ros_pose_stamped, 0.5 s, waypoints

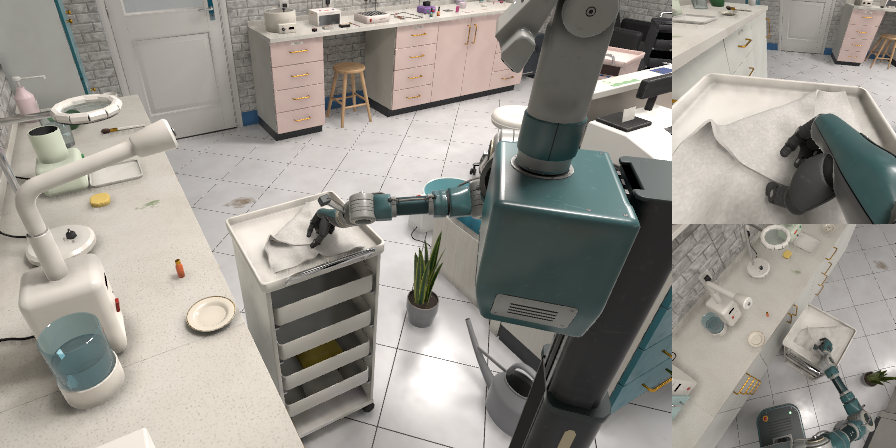R 549 -384 826, 48 27 -84, 54 -84 4, 22, tips 16 21 124, 15 72 125, 7 43 74, -10 40 66, -21 39 59. Camera 150 605 1610, 26 -78 -57, -95 -30 -1
pose: {position: {x: 0.5491, y: -0.3835, z: 0.8262}, orientation: {x: -0.918, y: -0.276, z: -0.278, w: 0.061}}
gripper: {position: 0.0216}
thumb: {thumb_x: 0.0155, thumb_y: 0.0211, thumb_z: 0.1242}
index: {index_x: 0.0151, index_y: 0.0721, index_z: 0.1253}
middle: {middle_x: 0.0065, middle_y: 0.0432, middle_z: 0.0742}
ring: {ring_x: -0.0097, ring_y: 0.0398, ring_z: 0.0659}
little: {little_x: -0.0211, little_y: 0.0386, little_z: 0.0594}

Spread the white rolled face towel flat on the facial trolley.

pose: {position: {x: 0.5520, y: -0.3878, z: 0.8237}, orientation: {x: -0.919, y: -0.275, z: -0.275, w: 0.062}}
gripper: {position: 0.0002}
thumb: {thumb_x: 0.0159, thumb_y: 0.0351, thumb_z: 0.1219}
index: {index_x: 0.0167, index_y: 0.0587, index_z: 0.1229}
middle: {middle_x: 0.0066, middle_y: 0.0432, middle_z: 0.0690}
ring: {ring_x: -0.0097, ring_y: 0.0402, ring_z: 0.0608}
little: {little_x: -0.0202, little_y: 0.0389, little_z: 0.0556}
